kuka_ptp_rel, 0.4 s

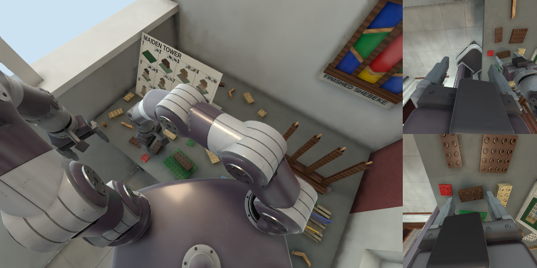R joints -50 44 36 61 0 39 -10, 362 176 50, 0 1 -100, 87 -50 0, 75. L joints 35 -2 22 124 1 35 -1, 280 343 222, 0 -1 -100, 57 -82 1, 94. Torso joints 688. Base. Camera 5 -2 784, 47 -3 -88, -6 -100 0

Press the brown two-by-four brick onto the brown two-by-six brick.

R: PTP_REL {A1 0.23, A2 3.68, A3 0.12, A4 -1.96, A5 -0.02, A6 -1.82, A7 -0.55}
L: PTP_REL {A1 -0.07, A2 -0.01, A3 -0.03, A4 -0.03, A5 0.01, A6 0.05, A7 0.07}
